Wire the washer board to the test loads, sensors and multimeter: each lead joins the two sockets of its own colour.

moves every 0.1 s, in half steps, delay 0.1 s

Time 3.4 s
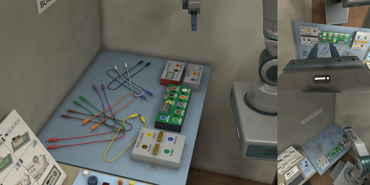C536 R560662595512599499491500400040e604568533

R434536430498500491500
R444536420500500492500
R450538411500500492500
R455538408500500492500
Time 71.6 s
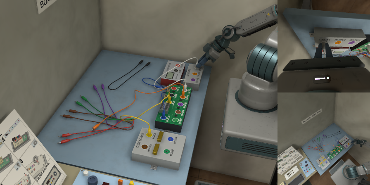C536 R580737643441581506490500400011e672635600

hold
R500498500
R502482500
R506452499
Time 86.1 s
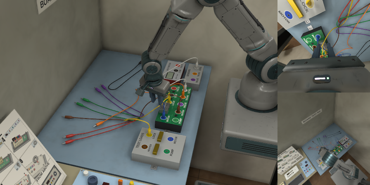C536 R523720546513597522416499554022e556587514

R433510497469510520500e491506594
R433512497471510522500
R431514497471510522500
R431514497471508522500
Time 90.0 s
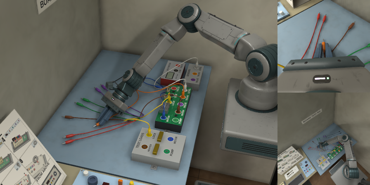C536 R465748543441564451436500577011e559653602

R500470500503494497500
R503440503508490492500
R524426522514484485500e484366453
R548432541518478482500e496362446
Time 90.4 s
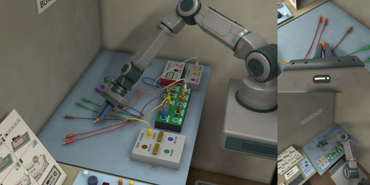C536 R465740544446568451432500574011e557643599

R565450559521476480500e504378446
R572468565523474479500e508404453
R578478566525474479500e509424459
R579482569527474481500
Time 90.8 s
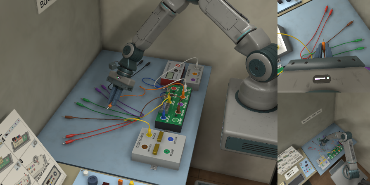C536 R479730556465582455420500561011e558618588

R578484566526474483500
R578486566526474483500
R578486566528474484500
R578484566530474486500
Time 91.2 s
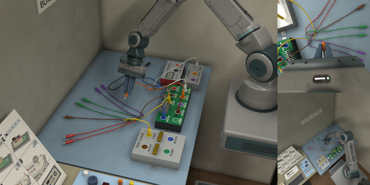C536 R496727570483593467411499545011e561606581

R580484565529474488500
R578484562529474488500
R578486562529474490500
R578486562530474492500
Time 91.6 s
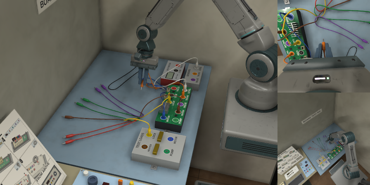C536 R512723584495599485404500527011e564596574

R578486562530476492500
R579484560532476495500e523468468
R579486559531474497500
R581486559531474499500
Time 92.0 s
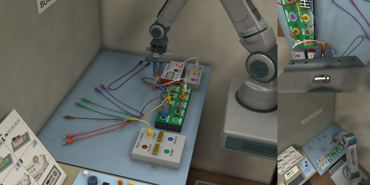C536 R529720597500600507400499509011e569588567

R579486559531476499500
R579488559531476499500
R581488559531476501500
R582488557530476505500
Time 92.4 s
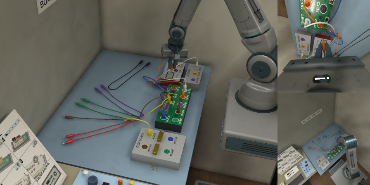C536 R546717610497596529401500490011e572583560

R582488557529476506500
R584490557531476507500
R583498559531476507500
R579510559531476509500
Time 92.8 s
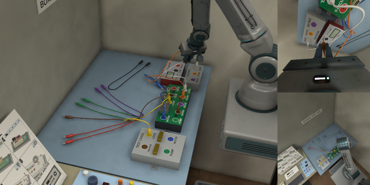C536 R564715621485587547404499471011e563586552

R562538544525480508500
R539562527517486506500
R516566510509494504500
R505552503
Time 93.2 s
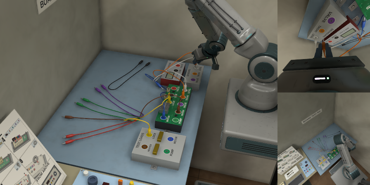C536 R576724629475578557409500459011e550604564

R502528500e482536515
hold
R498500500
hold
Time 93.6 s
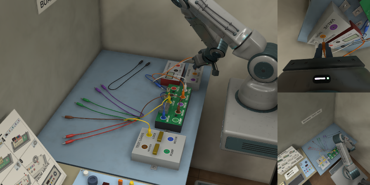C536 R576729629474577558409500459011e545614569

hold
hold
hold
R500498502
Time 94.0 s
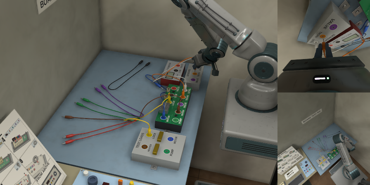C536 R576729629474577558409500459011e545613569

hold
R500500502
hold
hold
R500506498504500501500
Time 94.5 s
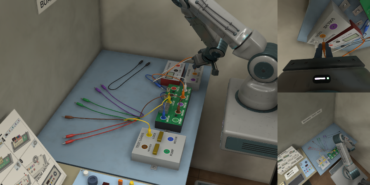C536 R576729630474577558409500459011e546613569

R503512497506500501500
R503512497
R502510498
R500510500
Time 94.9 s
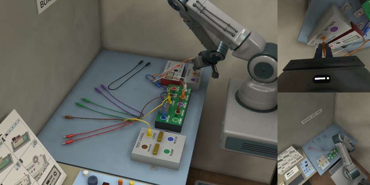C536 R576731629474576560409501459011e544617569

R500510500
R500506500
hold
hold
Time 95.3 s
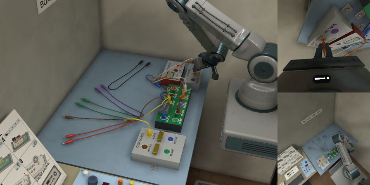C536 R576733629473575560409500459011e543619570

hold
hold
hold
R500510500
R500520500
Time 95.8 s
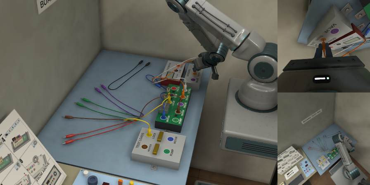C536 R576733629474575560409501459011e543619570

R500526500
R500526500
R500526500
hold
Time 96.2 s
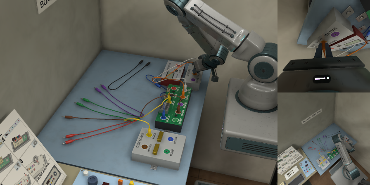C536 R576736630473574561409500459011e542623572

hold
R500508498
R500500498e499492494
R500498498
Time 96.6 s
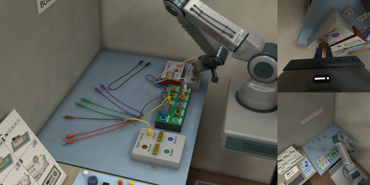C536 R576736630473575561409500459011e542623572

hold
R500496498
hold
R500496498500500500511
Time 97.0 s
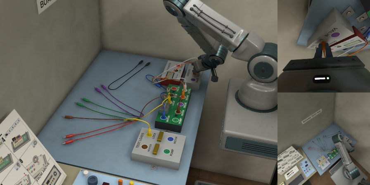C536 R576736630474576560409501459011e542623571

hold
R500494498
R503474495
R502448490
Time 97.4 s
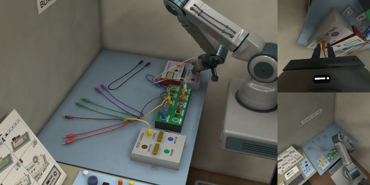C536 R576735629474575560409501459022e542622571

R493426486494498499500
R477420485489496495500e550386439
R447438490487496493500
R419464496487496493495
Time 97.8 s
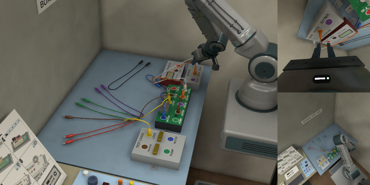C536 R573720626474579556410500457022e549603563

R401488503483496492500
R403502505479496491500
R427506504481496492500
R452508504487498493500
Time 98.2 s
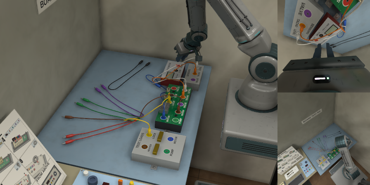C536 R553718627477587544411500455017e557592556

R463510500489498494500e528492531
R464512498487498493500e538494543
R465512500487498493500
R471514502489500495500
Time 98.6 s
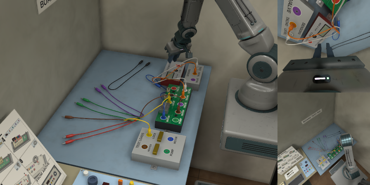C536 R545720627482592536411501454017e564589563

R476508505493500496500
R477504503492498498500
R477504501492498498500
R480508500491498496500
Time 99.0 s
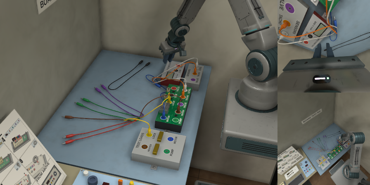C536 R540722628485594530412500453017e581590580

R478510497491498496500
R480512500491500496500
R477514501491500496500
R463524502483498492500
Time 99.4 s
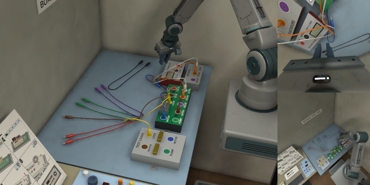C536 R535724628488596524412500453017e586594588

R446536502474498486500
R442542504469498483500
R446544502467498482500
R459548501469500485500
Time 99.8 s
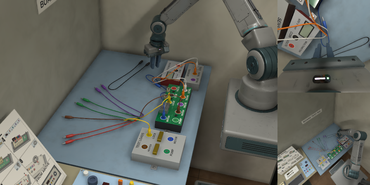C536 R524731629498600505413501451017e585609600

R469552501472500486500
R482550500484500490500
R494544501493500496500
R502526500
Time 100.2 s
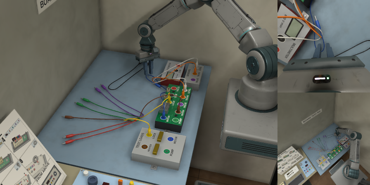C536 R518742629507599488413500451017e579629608

hold
hold
hold
R500500500
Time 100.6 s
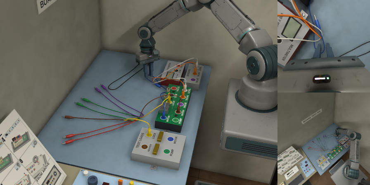C536 R519744629507599488413500451017e578631608

R500502500
R500516500e501514504
R500528500e499522506
R500526500e497520505
R500516500
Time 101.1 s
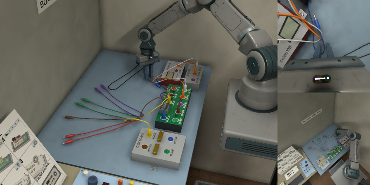C536 R519747629507599488413500451017e578634609

R500508500
hold
R500502500500500500483
hold
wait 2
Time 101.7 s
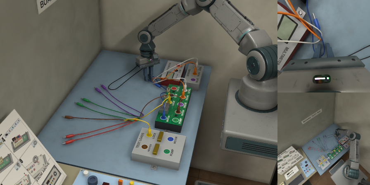C536 R519749629507599488413500451017e577635609

hold
hold
R494500499500498500500
R481490504500488500500
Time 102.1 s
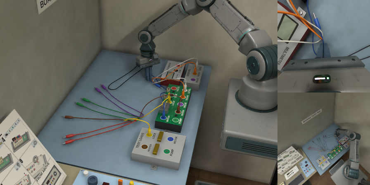C536 R519749629507599488413500451002e578635609

R465480509498478500500
R459480507498468498500
R458488505498464498500
R457494501498462498500
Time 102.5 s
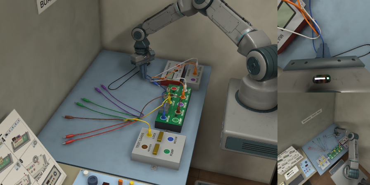C536 R512746630510599488423500436002e574638608

R460498497498462498500
R462498487500460498500
R464498478500460498500
R472498469498462498500e479508485
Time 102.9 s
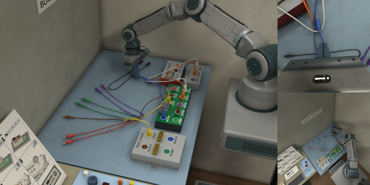C536 R503746629515598491445500417002e566643605

R479498465498462498500e484502488
R486500462498462498500e486496489
R487500458498462498500e488494489
R491502457500462498500e488486487
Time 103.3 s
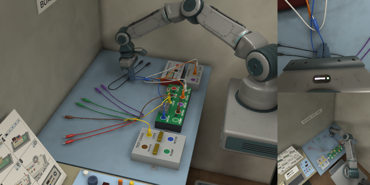C536 R499745621519598494470500405002e561644602

R495500458500460498500e490486490
R495500458498460498500e492488490
R497502458498462498500
R497502458501462496500
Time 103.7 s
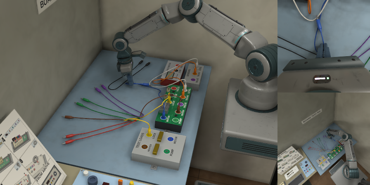C536 R498746612521598500500500400002e559642600

R495502458501462496500
R495504458500462498500
R495508458500464498500
R495512458500470498500
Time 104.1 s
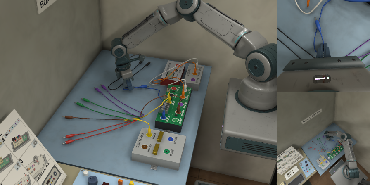C536 R497746603522597507528500404002e556639596

R495514460500478498500
R497510475500488500500
R500504492500496500500
hold
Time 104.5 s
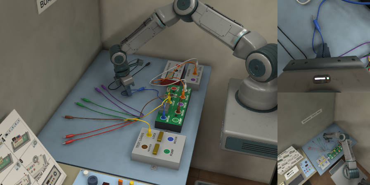C536 R496749596522597510541500409002e553638593

hold
hold
R500498498501514496500e498508500
R499498494501528494500
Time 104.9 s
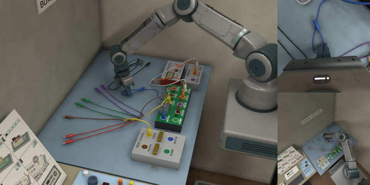C536 R496749597522597510540500408002e553638593

R500500492501534494500
R499500494502536492500
R499500496502536492500
R499500494501536494500
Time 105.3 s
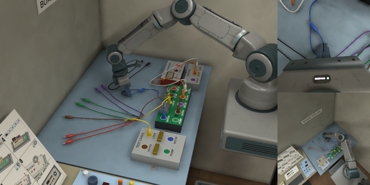C536 R496748595529596504515500401002e551641592

R499500494501534494500
R499498494499532494518
R499500496499520496500
hold
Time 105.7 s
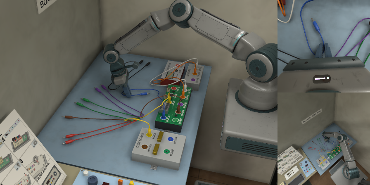C536 R496748594534594497491500400019e549644591

hold
R502496500500500498506
R510480502499496494500e502496502
R520466504499492487500e502490500
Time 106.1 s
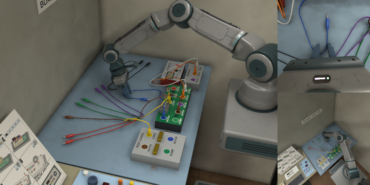C536 R496748594535594497490500400026e548644590

R527470506499486477500e492500490
R529484506499482469500
R532496505500480465500
R532498505501478466500
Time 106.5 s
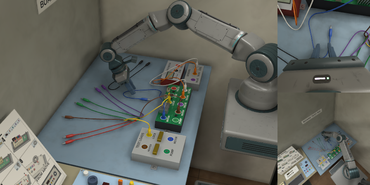C536 R502743595551586500501500400026e547645589

R533498507503478466500
R533498507505480466500
R536500506505482470500
R536502506503486476500
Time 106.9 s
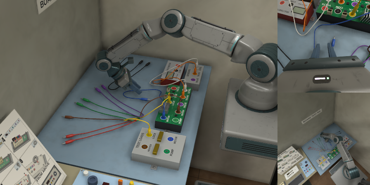C536 R509742597570571512516500401026e541651583

R525502506503492486500
R510500502
hold
hold
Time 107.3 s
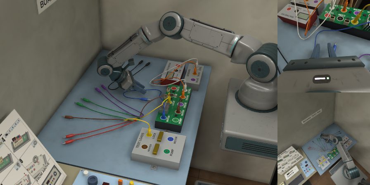C536 R513742597575564516521500402026e539652581

hold
hold
hold
R500502498
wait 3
R501486494500508500497
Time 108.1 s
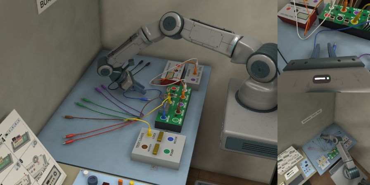C536 R513743597575564516521500402026e539652581

R501476486500516500500
R500480480500526500500
R501490476500532500500e507512514
R502498474500534500500
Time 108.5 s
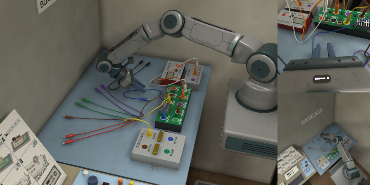C536 R513739594576564506507500400023e540651582

R503502476498532500500
R501514476498524500500
R500524480500514500500
R501518488500506500500
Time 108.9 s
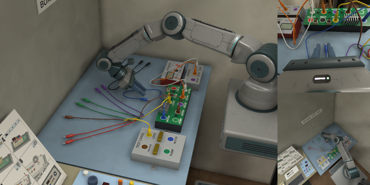C536 R513741589576564490487500401023e542654584

R501506496500502500500
hold
hold
R500516500
R500530498
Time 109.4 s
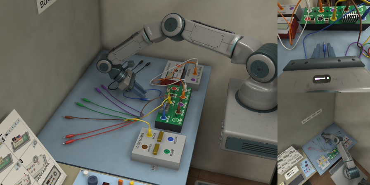C536 R513742588576564489485500401023e541656584

R500530498
R500520500
R502510500500502500500
hold
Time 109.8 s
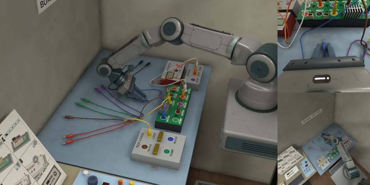C536 R514748587576564489485500401023e540660583

R502506500500500500477
hold
hold
hold
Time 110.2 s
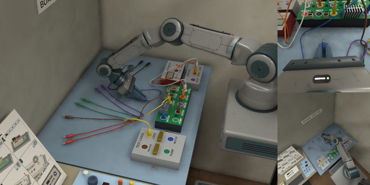C536 R513748587576564488485500401010e540660583

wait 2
R502480500501494506500
R501456496502488511500
R503440488502482519500e525406518
R505446477501476523500e531400515
